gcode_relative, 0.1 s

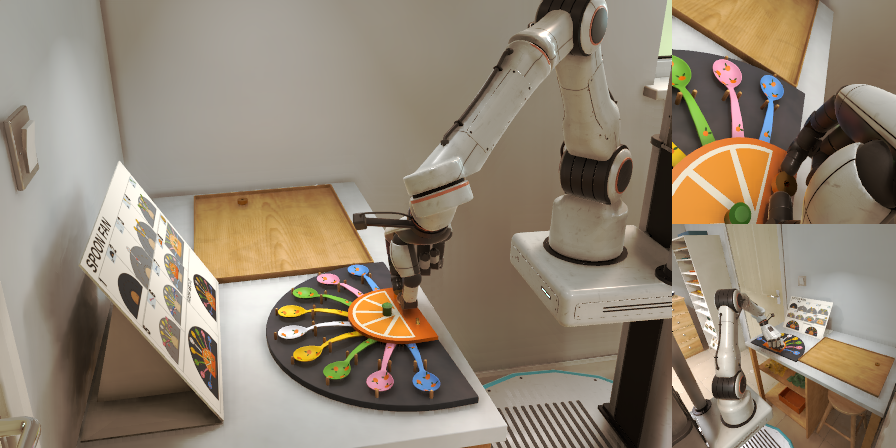R 504 214 28, 2 0 -100, -3 -100 0, 8, tips 23 44 155, 25 85 157, 9 62 94, -14 58 84, -30 58 76. Base. Camera 732 1252 627, -10 -91 -39, -99 12 -2

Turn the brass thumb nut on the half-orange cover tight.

G91 G1 X0.4 Y-0.5 Z-0.1 A0.0 B0.1 C4.8 S8.4
M100 (thumb) -0.5 -2.4 0.5
M100 (index) -0.1 2.2 0.5
M100 (middle) 0.0 0.0 1.6
M100 (ring) 0.4 -0.1 1.9
M100 (little) 0.3 0.1 1.7
